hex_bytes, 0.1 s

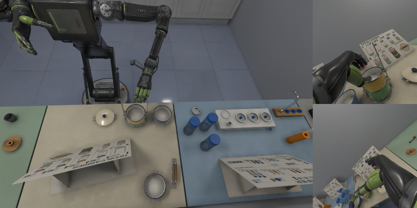R -414 431 513, 89 23 -39, -43 18 -88, 96, tips 15 -12 123, 21 106 124, 4 106 125, -13 107 122, -28 104 102. L -58 759 450, -29 72 -63, 1 66 75, 39, tips 15 -20 124, 21 -74 126, 4 -74 125, -12 -75 122, -28 -76 109. Base. Camera 1764, 6 87 48, 100 -7 0

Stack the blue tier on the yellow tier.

8008008008008008000008008008008008008008008008008008008008008008007D18177CD83D781779968800800800800800800800800800800800800800800800800800800
